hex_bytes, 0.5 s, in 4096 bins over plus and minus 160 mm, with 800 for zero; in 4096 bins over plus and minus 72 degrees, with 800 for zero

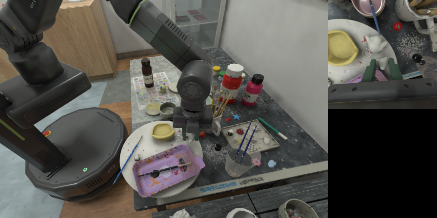R 58 447 308, 0 100 0, 100 0 -9, 29. Camera 548, -5 71 71, 100 7 0

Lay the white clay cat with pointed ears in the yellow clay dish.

95D4AE696800800800C86
